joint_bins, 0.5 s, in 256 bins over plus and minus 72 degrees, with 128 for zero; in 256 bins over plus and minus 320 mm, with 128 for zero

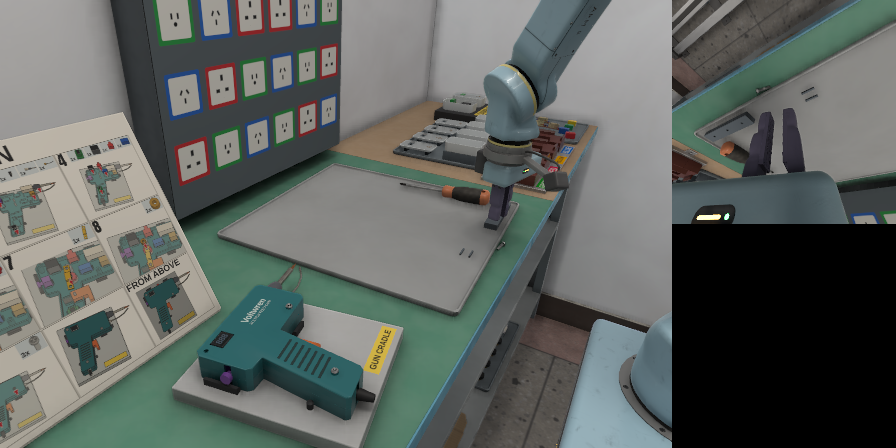R joints 26 17 -4 135 -6 33 -26, 358 -170 79, 0 0 -100, 26 97 0, 12. Torso joints 411. Base. Camera 199 555 414, 48 -75 -46, -84 -55 1

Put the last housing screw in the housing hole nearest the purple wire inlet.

140 138 131 129 132 115 111 42 128 128 128 128
